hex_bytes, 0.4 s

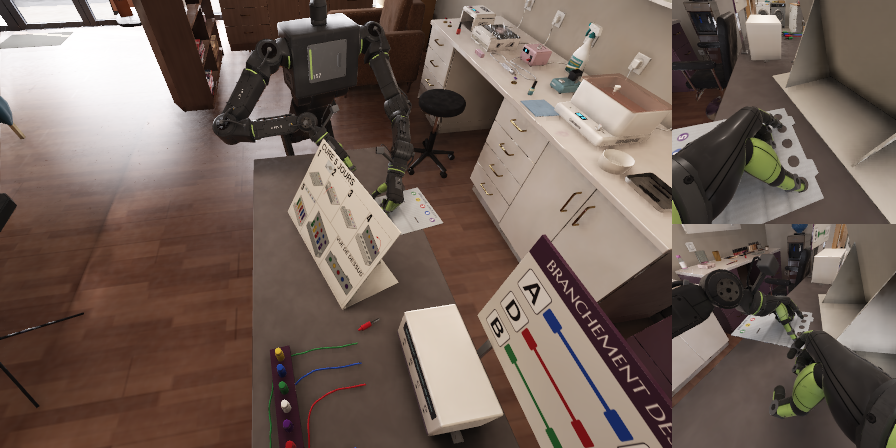R 62 759 936, 60 77 20, 32 -1 -95, 30, tips 16 16 107, 16 78 107, 6 43 74, -10 40 66, -22 39 60. L 139 817 758, -57 80 -20, -32 0 95, 62, tips 15 5 125, 15 -99 126, 6 -43 74, -10 -40 66, -21 -39 60. Base. Camera 842, 0 76 65, 100 0 0

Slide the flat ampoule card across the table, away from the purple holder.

800800800800800800B138008008008008008008008008008008008008008008007BD7E189A8008008005C0800800800800800800800800800800800800800800800800800800
